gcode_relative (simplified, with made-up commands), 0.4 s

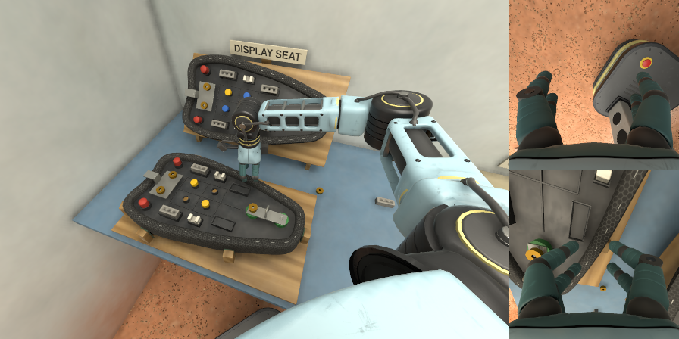R 499 -231 931, 0 -2 -100, 84 -54 1, 40, tips 19 -28 131, 19 28 131, -19 28 131, -19 -28 131. L 63 318 485, 0 0 -100, 48 -88 0, 112, tips 19 66 131, 19 -66 131, -19 -66 131, -19 66 131. Base. Head -29 50. Camera 120 -37 1452, 56 -31 -77, -48 -88 0

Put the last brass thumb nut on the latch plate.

T1 G91 G1 X-42.5 Y-96.2 Z-16.7 A-1.0 B0.8 C1.5 S40.3
T2 G91 G1 X0.0 Y0.0 Z0.0 A0.1 B0.0 C0.0 S111.7
